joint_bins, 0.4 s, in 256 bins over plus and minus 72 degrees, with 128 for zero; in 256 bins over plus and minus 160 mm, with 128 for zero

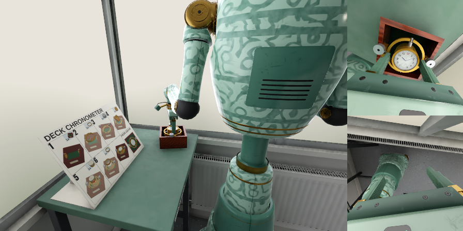R joints -10 2 -16 121 55 -142 55, 263 -171 159, 1 0 -100, 28 -96 0, 110. L joints -20 4 25 112 50 -115 125, 204 388 91, 0 0 -100, 95 31 0, 78. Torso joints 585. Base. Camera -682 196 517, 91 19 -36, 20 -98 -2

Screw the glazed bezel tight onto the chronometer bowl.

128 128 128 128 128 128 128 255 119 152 110 129 139 140 67 88 128 128 128 128
